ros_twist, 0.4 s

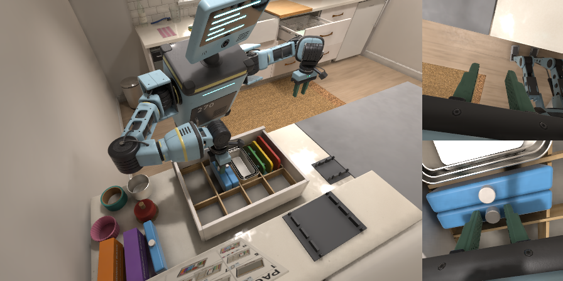R 400 -160 98, 0 0 -100, 99 -14 0, 34. L 300 390 196, 0 0 -100, -14 -99 0, 41. Base. Camera 825 -419 802, -60 32 -73, 52 85 -6

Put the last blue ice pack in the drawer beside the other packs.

right_twist: {linear: {x: 0.000, y: -0.005, z: 0.038}, angular: {x: 0.00, y: 0.00, z: 0.00}}
right_gripper: {position: 0.034}
left_twist: {linear: {x: 0.000, y: 0.000, z: 0.000}, angular: {x: 0.00, y: 0.00, z: 0.00}}
left_gripper: {position: 0.041}
cmd_vel: {linear: {x: 0.000, y: 0.000}, angular: {z: 0.000}}
